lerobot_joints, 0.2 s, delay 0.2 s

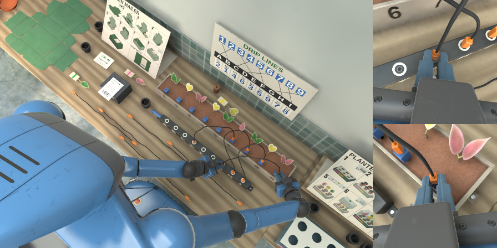R joints 37 30 45 48 -77 -100, 589 -399 101, 48 55 -68, 76 -65 2, 11. L joints -50 8 70 -25 -36 34, 467 -161 58, 63 -36 -69, -50 -86 0, 11. Torso joints 803. Base. Camera 103 -253 1510, 27 23 -94, 64 -77 0
{"right_j1.pos": 37.2, "right_j2.pos": 29.7, "right_j3.pos": 45.1, "right_j4.pos": 48.4, "right_j5.pos": -76.9, "right_j6.pos": -99.7, "right_grip.pos": 12, "left_j1.pos": -49.9, "left_j2.pos": 7.8, "left_j3.pos": 70.2, "left_j4.pos": -24.8, "left_j5.pos": -35.9, "left_j6.pos": 34.3, "left_grip.pos": 12, "t1.pos": 802.7, "forward.pos": 0.0, "left.pos": 0.0, "turn_left.pos": 0.0}

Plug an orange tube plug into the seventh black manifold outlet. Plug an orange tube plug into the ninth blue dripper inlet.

{"right_j1.pos": 36.9, "right_j2.pos": 28.7, "right_j3.pos": 48.1, "right_j4.pos": 47.0, "right_j5.pos": -78.2, "right_j6.pos": -97.4, "right_grip.pos": 0, "left_j1.pos": -49.9, "left_j2.pos": 7.5, "left_j3.pos": 71.9, "left_j4.pos": -22.9, "left_j5.pos": -38.1, "left_j6.pos": 32.4, "left_grip.pos": 0, "t1.pos": 801.3, "forward.pos": 0.1, "left.pos": -0.2, "turn_left.pos": 0.0}
